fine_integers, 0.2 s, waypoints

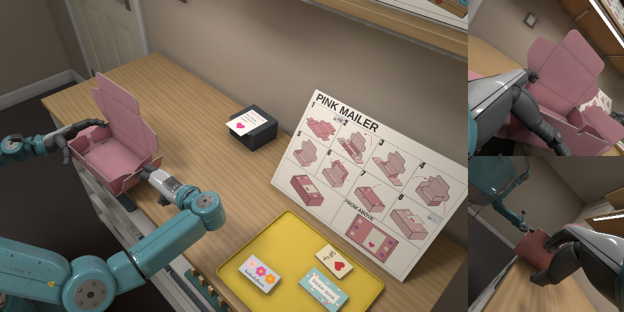R 499 -232 897, -3 64 -76, -4 76 65, 61, tips 15 9 124, 21 85 125, 4 85 126. L 464 59 885, 35 -93 -9, -93 -33 -16, 96, tips 15 37 105, 21 -130 107, 4 -130 108. Base. Camera 240 -815 1630, 49 51 -71, 72 -69 0
49878,-23151,89736,847,-29328,-10736,6100,1490,884,12436,2129,8517,12512,424,8450,12561,46435,5942,88523,14848,-12160,15174,9600,1544,3671,10535,2144,-12951,10661,396,-13015,10771,0,0,0

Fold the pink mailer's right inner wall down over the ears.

49828,-20999,90462,847,-29194,-11098,6134,1474,857,12434,2133,8523,12510,430,8391,12567,46514,5992,87970,14882,-11895,14949,9600,1550,3592,10573,2150,-12953,10657,-406,-12910,10787,1,-1,0
